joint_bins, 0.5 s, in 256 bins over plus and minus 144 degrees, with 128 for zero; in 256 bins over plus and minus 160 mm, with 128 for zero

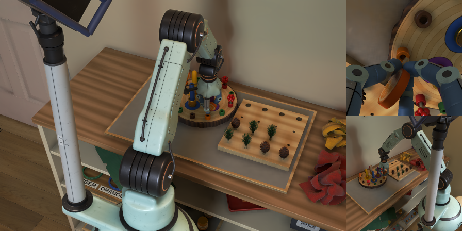R joints -6 34 100 0 38 -9, 508 53 89, 3 1 -100, 97 26 3, 2, tips 0 -12 146, 6 3 143, -5 6 144. Torso joints 296. Base. Camera -690 -456 1258, 64 35 -68, 45 -89 -4

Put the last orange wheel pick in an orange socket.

123 131 123 113 136 140 0 128 128 128 128 128 128 128 128 128 128 128 128 128
